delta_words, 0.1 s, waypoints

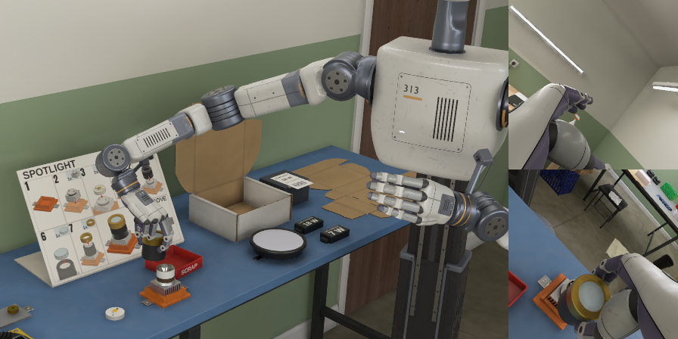R -207 905 1855, 0 100 0, 87 -1 -49, 48, tips 16 14 124, 24 80 125, 6 75 125, -10 43 56, -22 42 51. L 233 520 1340, -96 -10 24, 19 39 90, 96, tips 15 12 123, 21 -106 124, 4 -106 125, -13 -107 122, -28 -104 102. Base. Camera 1043, 2 35 93, 100 -4 0

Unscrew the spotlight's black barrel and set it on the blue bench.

R left 25 down 7 away 9 cw 11 close 15t502523496i498486498m500492498r500499500l501499501 L left 1 B500500500
